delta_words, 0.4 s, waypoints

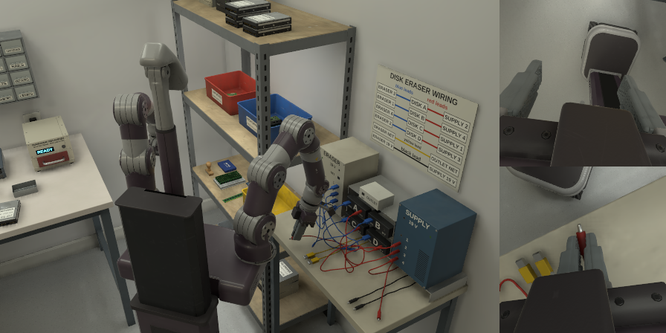R 133 1089 1329, -31 95 -7, -21 0 98, 10. L -358 897 1505, 0 100 0, 95 0 -31, 94. Base. Camera 1138, -2 51 86, 100 4 0

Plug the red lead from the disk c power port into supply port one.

R right 31 up 69 near 31 cw 23 tipright 12 close 10 L right 0 tipaway 0 B500500500
